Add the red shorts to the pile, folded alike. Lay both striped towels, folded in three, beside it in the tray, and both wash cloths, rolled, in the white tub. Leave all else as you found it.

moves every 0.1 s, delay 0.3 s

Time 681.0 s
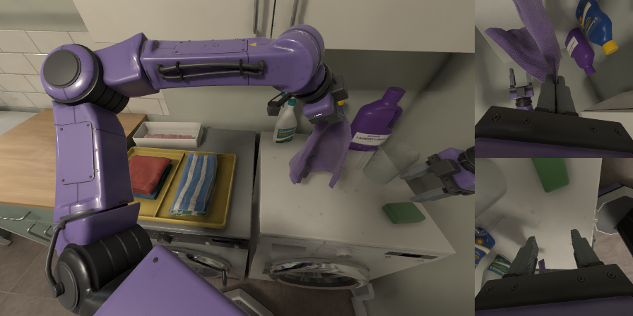C546 R620599318480596519490518402056e617544225 L562555337570566529509452587007e441525321 E532546

hold
hold
hold
hold
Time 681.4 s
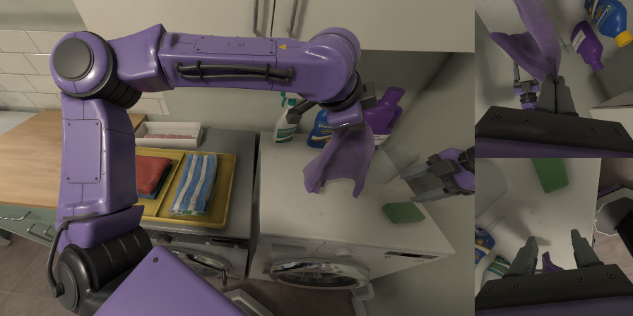C546 R620599318481596519490518402056e616543225 L569554331570565528509453588007e446523320 E532546

L500500500
hold
hold
hold
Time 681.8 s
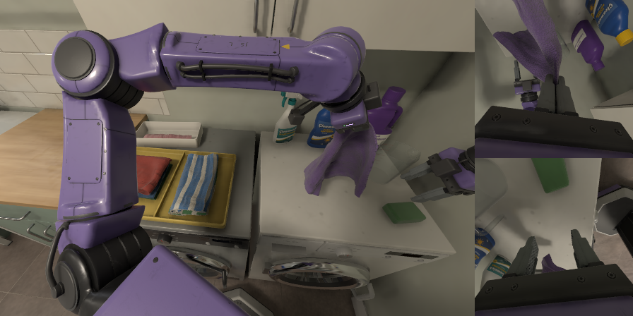C546 R620599318481596519490518402056e617543225 L569554331570565528509453588007e447523319 E532546

hold
hold
hold
hold
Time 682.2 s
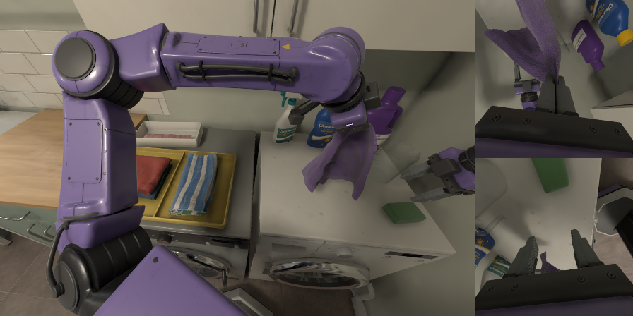C546 R620599318481596519490518402056e617543225 L569554331570565528509453588007e447523319 E532546

hold
hold
hold
hold
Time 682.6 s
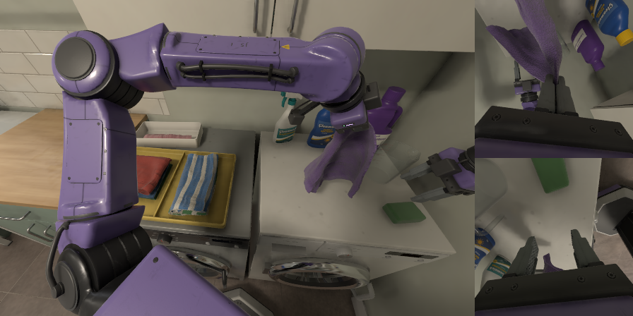C546 R620599318481596519490518402056e617543225 L569554331570565528509453588007e447523319 E532546

hold
hold
hold
hold
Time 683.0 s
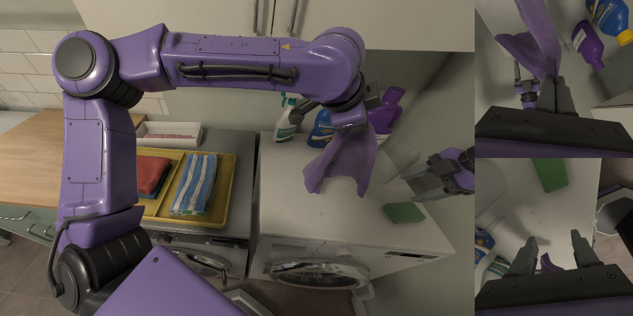C546 R620599318481596519490518402056e617543225 L569554331570565528509453588007e447523319 E532546

hold
hold
hold
hold
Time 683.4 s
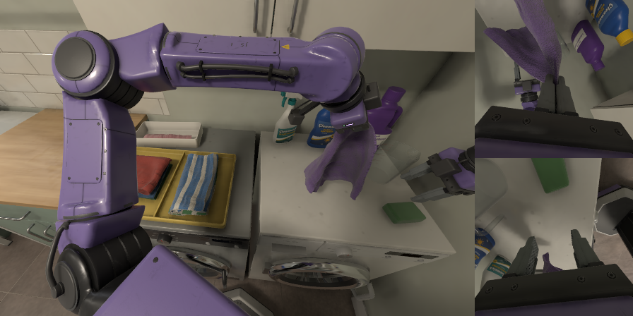C546 R620599318481596519490518402056e617543225 L569554331570565528509453588007e447523319 E532546

hold
hold
hold
hold
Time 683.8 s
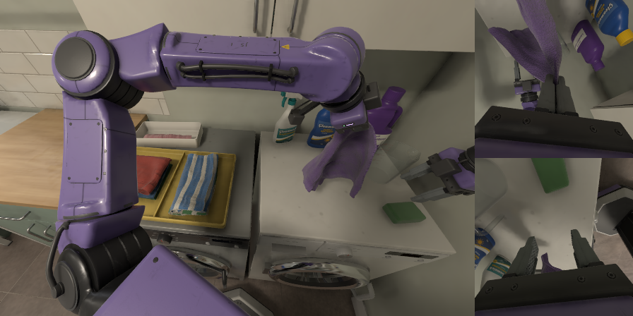C546 R620599318481596519490518402056e617543225 L569554331570565528509453588007e447523319 E532546

hold
hold
hold
hold
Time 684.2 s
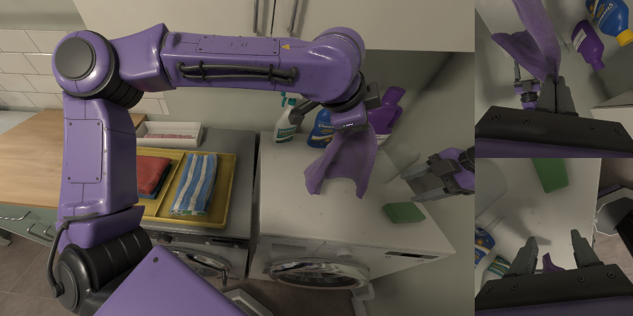C546 R620599318481596519490518402056e617543225 L569554331570565528509453588007e446523319 E532546

hold
hold
hold
hold
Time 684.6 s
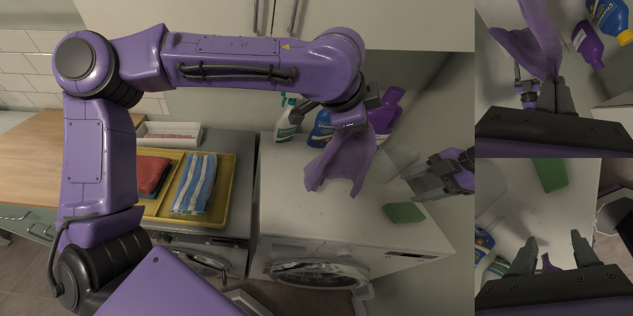C546 R620599318481596519490518402056e617543225 L569554331570565528509453588007e447523319 E532546

hold
hold
hold
hold
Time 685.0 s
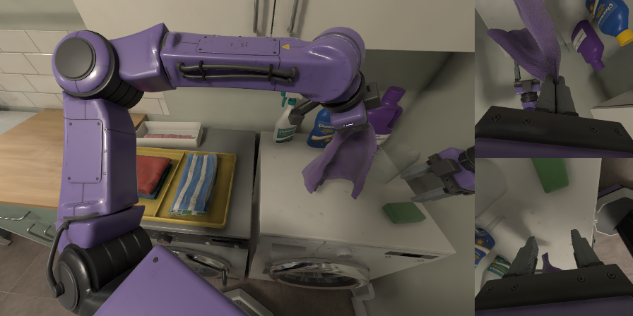C546 R620599318481596519490518402056e617543225 L569554331570565528509453588007e447523319 E532546

hold
hold
hold
hold
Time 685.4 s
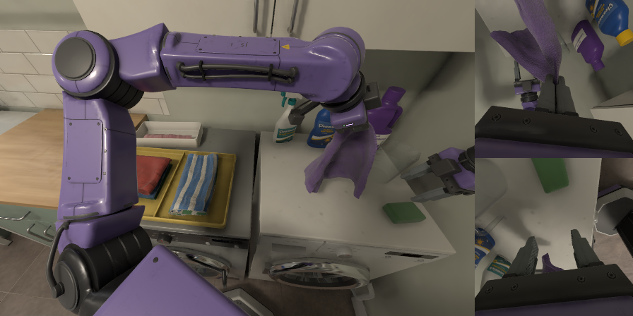C546 R620599318481596519490518402056e617543225 L569554331570565528509453588007e447523319 E532546

hold
hold
hold
hold
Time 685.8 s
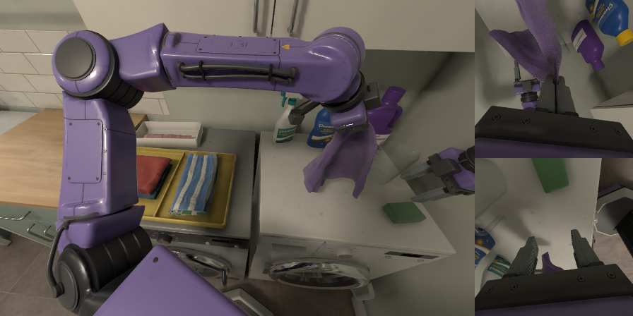C546 R620599318481596519490518402056e617543225 L569554331570565528509453588007e447523319 E532546

hold
hold
hold
hold
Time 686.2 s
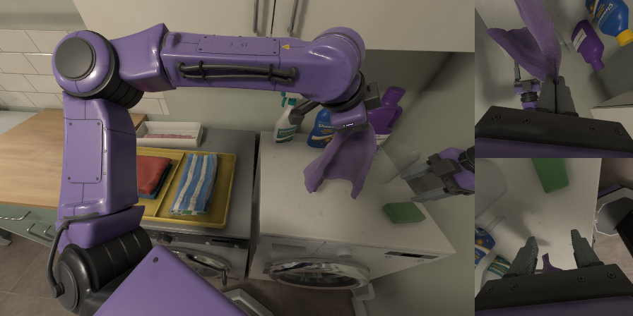C546 R620599318481596519490518402056e617543225 L569554331570565528509453588007e447523319 E532546

hold
hold
hold
hold
